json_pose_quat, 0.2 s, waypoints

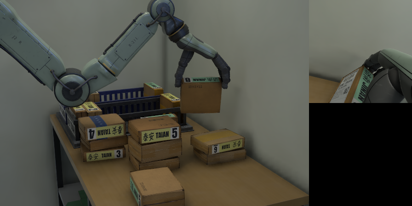R 716 -175 224, 4 6 -100, 89 -45 1, 115, tips 19 -14 146, 27 131 145, 5 129 149, -16 126 145. Base. Camera -23 -1221 521, 46 84 -27, 88 -48 -1
{"arm": {"position": [0.716, -0.175, 0.224], "rotation": [0.014, -0.851, -0.524, -0.033], "gripper": 0.115, "thumb": [0.019, -0.014, 0.146], "index": [0.027, 0.131, 0.145], "middle": [0.005, 0.129, 0.149], "ring": [-0.016, 0.126, 0.145]}, "base": [0.000, 0.000, 0.000]}

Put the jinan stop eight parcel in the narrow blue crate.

{"arm": {"position": [0.728, -0.110, 0.231], "rotation": [0.021, -0.770, -0.637, -0.034], "gripper": 0.109, "thumb": [0.018, -0.003, 0.148], "index": [0.027, 0.123, 0.148], "middle": [0.005, 0.118, 0.150]}}
